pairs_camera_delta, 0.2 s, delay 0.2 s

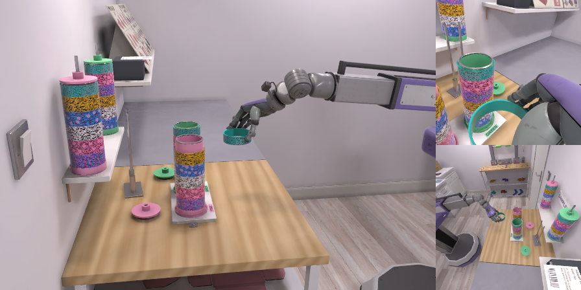R 66 -38 1222, -47 88 6, -51 -33 79, 81, tips 16 0 122, 21 97 121, 4 96 123, -13 93 120, -28 92 103. Base. Camera 611, 0 -94 -34

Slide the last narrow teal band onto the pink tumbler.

position x=-67 y=-40 z=-61 rotation rx=-0.2 ry=-3.7 rz=-0.7 grip=-15 thumb thumb_x=+1 thumb_y=+15 thumb_z=+0 index index_x=-1 index_y=-8 index_z=+2 middle middle_x=+0 middle_y=-5 middle_z=+0 ring ring_x=+0 ring_y=+0 ring_z=+0 | base forward=+0 left=+0 turn_left=+0.0
